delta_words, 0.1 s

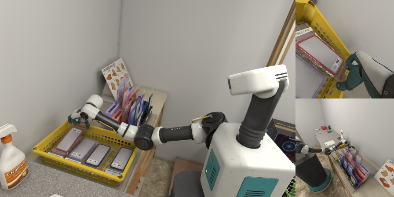R -294 703 941, 7 96 27, -98 2 20, 61, tips 15 2 124, 21 42 63, 4 114 124, -10 38 59, -21 38 54. Base. Camera 1650, 6 45 89, 99 -13 0

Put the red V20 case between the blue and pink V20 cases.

R right 0 close 3t500503500i500500500m500501500r500500500l501500500 B500500500
